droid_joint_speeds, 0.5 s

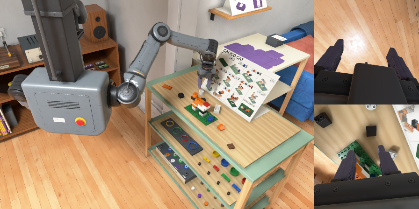R joints 127 15 112 83 62 39 -25, 411 -636 917, 0 0 -100, 26 -97 0, 47. L joints 19 -3 -8 82 0 -101 8, 535 175 602, 0 0 -100, 0 -100 0, 94. Torso joints 242. Base. Camera -851 -429 1755, 78 5 -62, 8 -100 2

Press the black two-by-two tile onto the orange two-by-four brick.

[-0.18, 0.18, 0.24, -0.17, -0.20, -0.07, 0.19, 0.50, 0.00, 0.00, 0.00, 0.00, 0.00, 0.00, 0.00, 0.00, -0.002, 0.000, 0.000, 0.000]
